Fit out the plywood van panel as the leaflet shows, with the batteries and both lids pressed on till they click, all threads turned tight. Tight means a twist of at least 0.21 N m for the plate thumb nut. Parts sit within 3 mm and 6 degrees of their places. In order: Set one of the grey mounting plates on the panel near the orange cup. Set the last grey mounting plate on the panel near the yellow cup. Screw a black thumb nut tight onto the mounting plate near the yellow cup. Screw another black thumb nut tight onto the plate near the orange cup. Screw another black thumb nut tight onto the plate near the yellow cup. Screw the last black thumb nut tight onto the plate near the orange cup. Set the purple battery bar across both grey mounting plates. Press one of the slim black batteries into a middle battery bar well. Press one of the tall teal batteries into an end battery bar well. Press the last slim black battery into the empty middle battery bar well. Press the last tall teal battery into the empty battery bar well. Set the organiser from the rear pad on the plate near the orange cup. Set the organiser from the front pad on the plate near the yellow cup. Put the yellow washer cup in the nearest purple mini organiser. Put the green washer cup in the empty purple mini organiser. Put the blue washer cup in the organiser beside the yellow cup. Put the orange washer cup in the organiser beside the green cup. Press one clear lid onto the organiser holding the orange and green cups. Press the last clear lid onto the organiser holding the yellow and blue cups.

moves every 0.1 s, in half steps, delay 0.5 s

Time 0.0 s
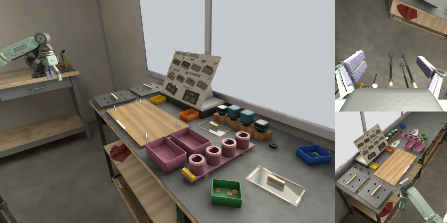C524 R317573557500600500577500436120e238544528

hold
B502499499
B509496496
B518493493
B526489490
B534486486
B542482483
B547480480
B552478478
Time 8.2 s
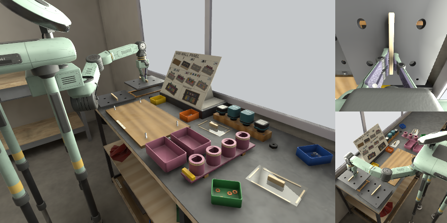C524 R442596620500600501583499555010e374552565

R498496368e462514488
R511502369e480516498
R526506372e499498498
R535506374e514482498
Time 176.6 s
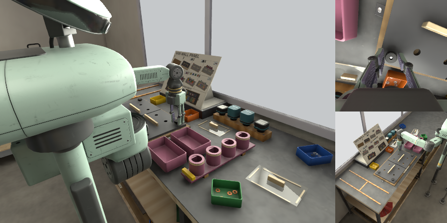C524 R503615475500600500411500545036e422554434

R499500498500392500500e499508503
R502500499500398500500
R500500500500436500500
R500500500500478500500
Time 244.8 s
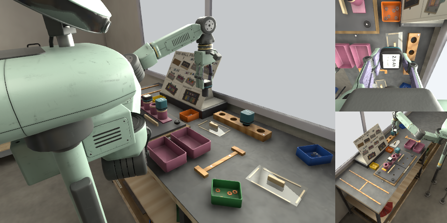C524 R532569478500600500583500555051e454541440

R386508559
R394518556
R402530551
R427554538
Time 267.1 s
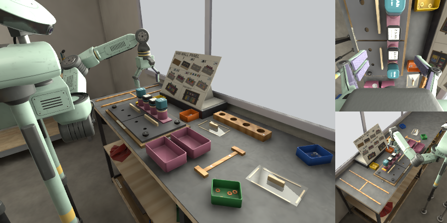C524 R471577507500600501584500555112e386543492

R561538393e581522517
R559544394e587526515
R557548395e588516504
R556548398e596526500
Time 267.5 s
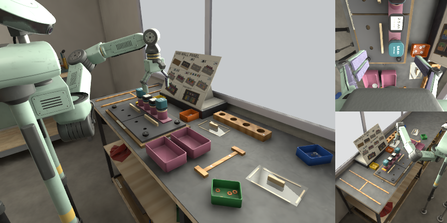C524 R486579480500600501584500555112e397540493

R557548395e602528495
R555546400
R550542409
R541534424e582532482
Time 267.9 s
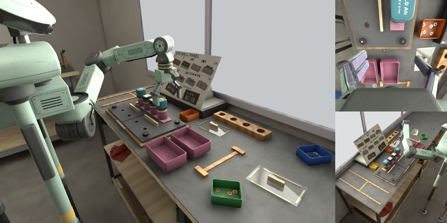C524 R497587460500600501584500555112e416543495

R533528445e565540490
R524524459
R512512477
hold
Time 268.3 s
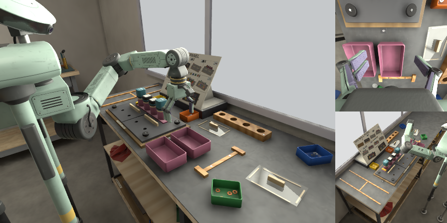C524 R510598436499600501584500555112e437546492

hold
hold
R503524503
R507546506
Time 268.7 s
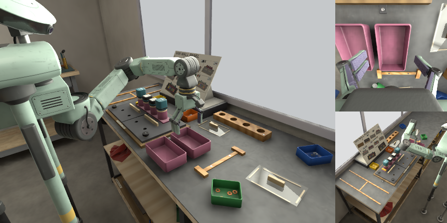C524 R514601429500600500584500555112e448551489

R505554507
R502552504
R500546500
R500538500
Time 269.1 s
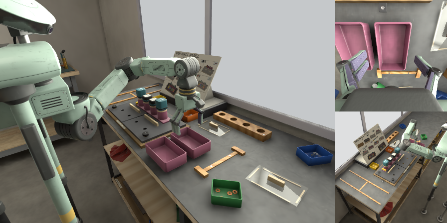C524 R515605429500600500584500555112e448552489

R500522500
R500506500
hold
R500500500500500500482
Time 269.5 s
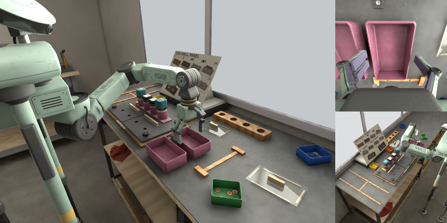C524 R515616430500600500584500555112e449557491

hold
hold
hold
hold
hold
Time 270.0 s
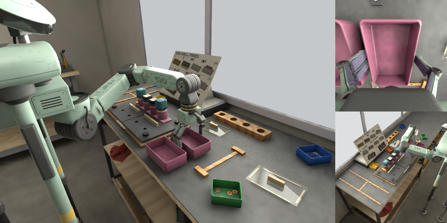C524 R515617430500600500584500555112e449558491

hold
R500500500500500500494
hold
hold
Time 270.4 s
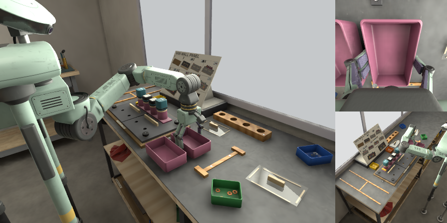C524 R515617430500600500584500555098e449558491

hold
hold
R500468500
R496432502
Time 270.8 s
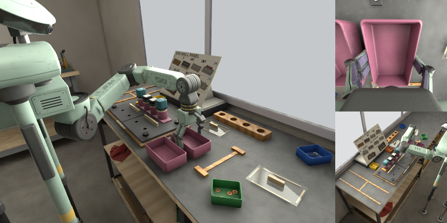C524 R515617430500600500584500555098e449558491

R480406509
R457400516
R430418530
R409442541
R398470552
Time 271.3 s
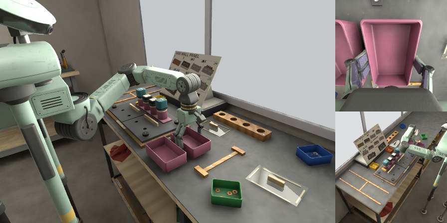C524 R515613430500600500584500555098e448555491

R392490563
R394500573
R401504579e360520514
R406508586e351508496
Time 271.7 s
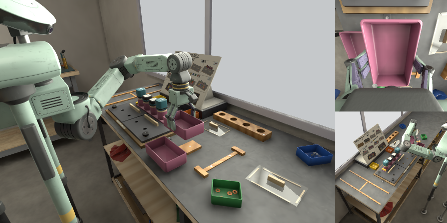C524 R504594435501600500584499555098e433548494

R410510591e353508482
R421518595e362502468
R430530595e381514466
R449546574e414516472
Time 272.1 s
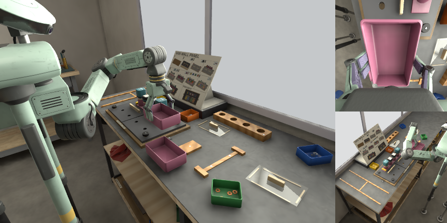C524 R481592449501600500584499555098e405553500

R466560552e440508476
R483560527e468510487
R495548509
R499528503
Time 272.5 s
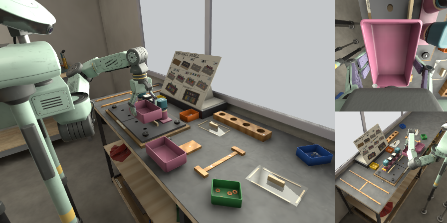C524 R462595468501600500584500555098e376556494

hold
hold
hold
hold
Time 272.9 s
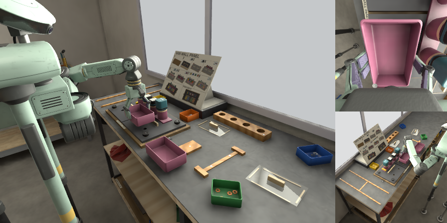C524 R456607478500600500584500555098e367559491

R500502500
R500508500
R500510500
R500508500
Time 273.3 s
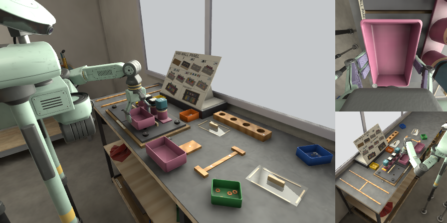C524 R456609478500600500584500555098e367560491

R500508500
R500508500
R500508500
R500510500
R500510500
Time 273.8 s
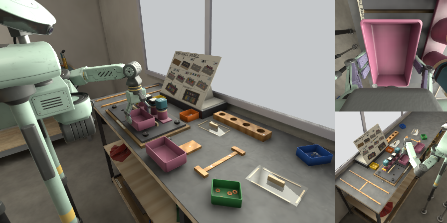C524 R456611478500600500584500555098e367560491

R500508500
R500504500
hold
hold
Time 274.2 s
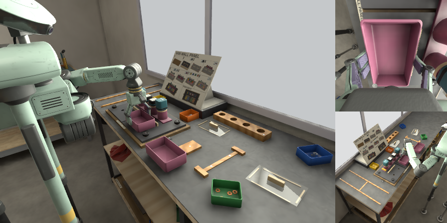C524 R456613478500600500584500555098e367562491

R500500500
hold
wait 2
R500500500500500500510
hold
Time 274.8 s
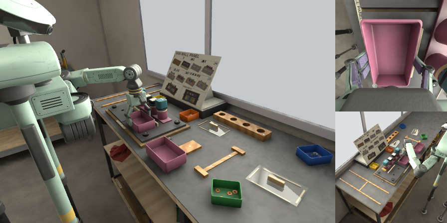C524 R456614478500600500584500555098e367562491

hold
hold
hold
hold
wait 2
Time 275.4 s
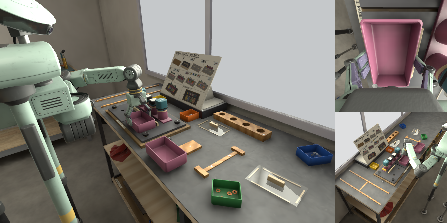C524 R456614478500600500584500555104e367562491

R500472500
R504442494500500500504
R515426470
R529428440
R540452415
R548476399
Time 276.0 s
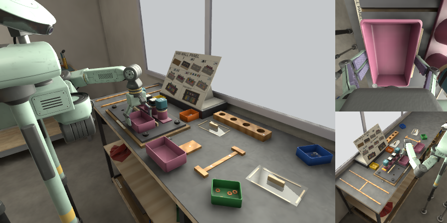C524 R456613478500600500584500555108e367561491

R552494393e601474522
R552500388e623496528
R551506391e629500521
R551510391e640504512
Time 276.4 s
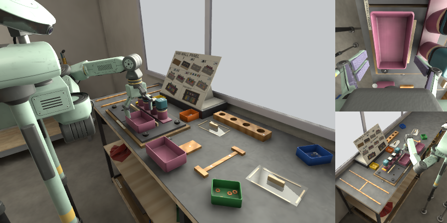C524 R460598469500600500584500555112e376550492

R550512394e650520505
R548514399e643516489
R544516409e627516481
R535512424e603514476
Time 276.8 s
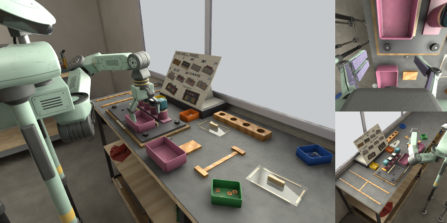C524 R471597446500600501584500555112e401546496

R529510440
R521510458
R510506478
hold
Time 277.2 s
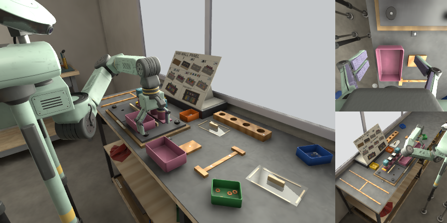C524 R482599424500600501584500555112e432548494

hold
hold
R503522503
R507546506
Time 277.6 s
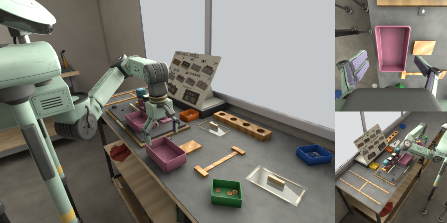C524 R488601412500600501584500555112e443547490

R507556506
R503552503
R500546500
R500538500
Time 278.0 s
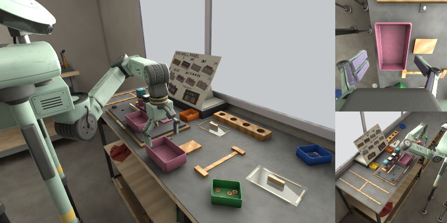C524 R488602412500600500584500555112e444548490

R500520500
R500506500
hold
R500500500500500500482
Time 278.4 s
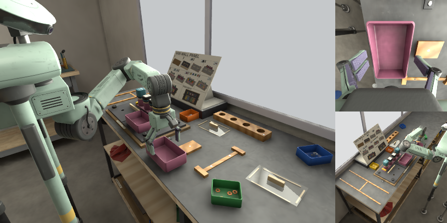C524 R489613413500600500584500555112e445553491

hold
hold
hold
hold
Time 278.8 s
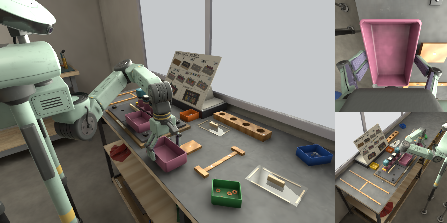C524 R489617413500600500584500555112e445554492

hold
R500500500500500500494
hold
hold
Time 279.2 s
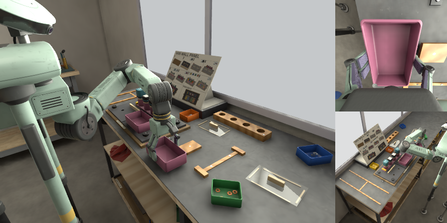C524 R489617413500600500584500555098e445554492

hold
hold
R500466500
R498430505
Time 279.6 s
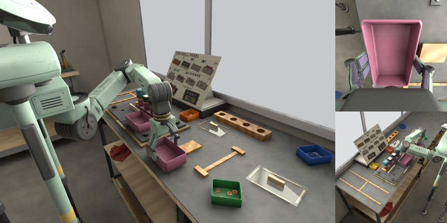C524 R489617413500600500584500555098e445554492

R485410526
R472408551
R458420579
R445436600
R440454608e379528532
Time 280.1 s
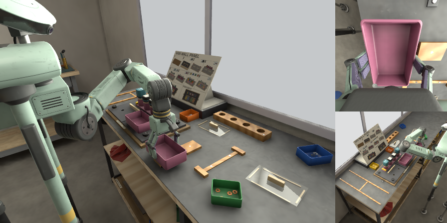C524 R489607414500600500584500555098e444551491

R439466611e359510517
R436480614e342494498
R436490614e344492482
R437498616e351494468
